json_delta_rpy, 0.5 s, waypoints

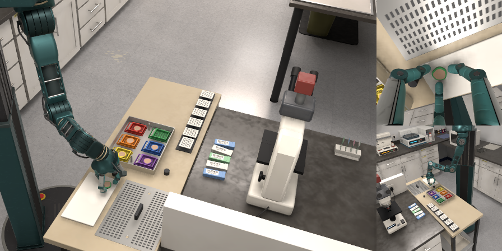R 265 -331 915, 0 0 -100, -99 -14 0, 42, tips 0 -29 152, 25 15 152, -25 15 152. Base. Camera 240 -1376 2136, 22 72 -66, 97 -22 8

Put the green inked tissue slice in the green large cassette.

{"arm": {"position": {"x": 0.1, "y": -0.4, "z": -1.1}, "rotation": {"roll": 0.5, "pitch": 0.3, "yaw": 0.5}, "grip": 0.10, "thumb": {"thumb_x": 0.0, "thumb_y": 10.7, "thumb_z": -2.0}, "index": {"index_x": -10.5, "index_y": -6.1, "index_z": -2.1}, "middle": {"middle_x": 9.4, "middle_y": -5.3, "middle_z": -2.2}}, "base": {"forward": 0.9, "left": 0.0, "turn_left": -0.1}}
